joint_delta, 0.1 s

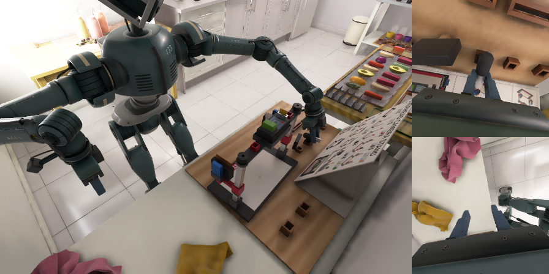R joints 110 82 -93 119 101 -103 -52, 350 -370 1017, 0 0 -100, -100 0 0, 48. L joints 83 54 -103 61 90 -49 11, 611 458 815, 39 2 -92, -2 100 2, 19. Torso joints 358. Base. Camera 803 -380 1544, -52 47 -71, 67 74 0

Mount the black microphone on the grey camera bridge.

R500501500500500500500500 L508505502508497491503496 B500500500
